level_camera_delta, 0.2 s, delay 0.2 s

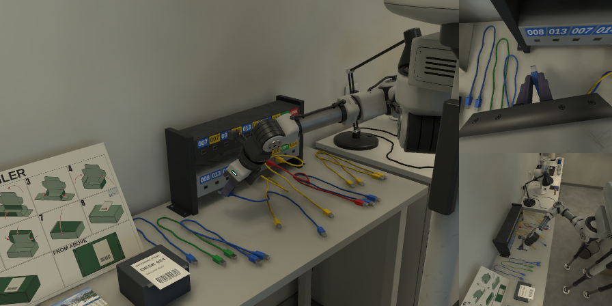R -24 599 1202, -47 82 33, 56 -1 83, 13. Camera 1457, -1 38 93, 100 3 0

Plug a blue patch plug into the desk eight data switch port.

R471510524501529500487
